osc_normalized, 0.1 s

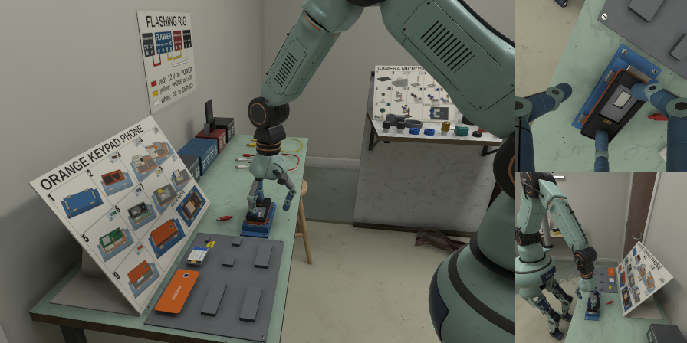R 463 -140 50, 1 0 -100, 97 24 1, 79, tips 0 -47 147, 40 25 147, -41 24 147. Base. Camera 171 577 496, 37 -83 -41, -91 -40 -1

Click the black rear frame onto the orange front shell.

[0.000, 0.005, 0.034, 0.000, 0.000, 0.000, -0.11, 0.000, 0.000, 0.000, -0.001, -0.013, -0.006, -0.002, -0.007, -0.001, 0.000, 0.000, 0.000]
